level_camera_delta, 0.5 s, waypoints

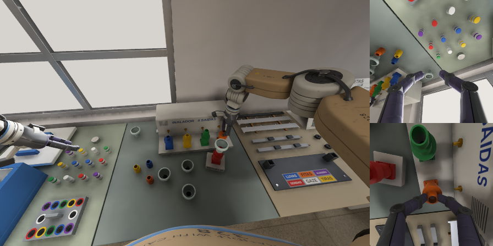R 211 506 427, 0 100 0, 6 0 100, 15, tips 0 -14 145, 0 18 146. L -424 388 263, 17 91 38, -91 0 41, 30, tips 0 24 146, 0 -23 146. Base. Head -7 45. Camera 610, 0 72 70, 100 0 0

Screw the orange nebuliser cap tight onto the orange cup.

R500500500500501500517t500490500i500508500 L500500500501500500501t500500500i500500500
